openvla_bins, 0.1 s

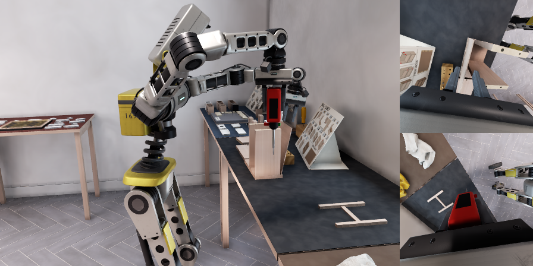R 235 -83 1122, 4 97 25, -96 -3 26, 42. L 413 -67 1654, -16 96 23, -98 -13 -12, 30. Base. Camera 1432, -3 -97 -25

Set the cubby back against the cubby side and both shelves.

128 128 128 128 128 128 74 127 132 129 129 129 129 70 128 128 128
